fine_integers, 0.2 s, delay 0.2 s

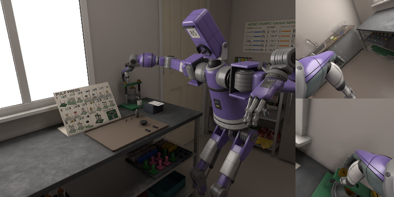R 320 -767 227, 0 1 -100, 27 -96 0, 22, tips 13 29 124, 24 67 125, 7 65 125, -10 40 63. L 328 453 322, 0 0 -100, -100 -9 0, 96, tips 15 12 123, 21 -106 124, 4 -106 125, -13 -107 122. Base. Camera 980 881 611, -44 -85 -29, -88 47 -3
31961,-76705,22722,-31080,-4221,-40,2204,1295,2861,12411,2382,6660,12516,652,6470,12468,-1002,4035,6323,32832,45269,32158,23147,-21231,9,9600,1509,1199,12309,2107,-10568,12423,400,-10622,12529,-1252,-10689,12155,0,0,0

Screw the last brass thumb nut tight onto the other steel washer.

32155,-76926,22734,-30359,8133,-16,2054,1300,2846,12427,2381,6748,12524,665,6546,12462,-1002,4041,6275,32892,45243,32148,23142,-21230,6,9600,1509,1199,12309,2106,-10567,12423,400,-10621,12529,-1252,-10689,12155,1,-1,5
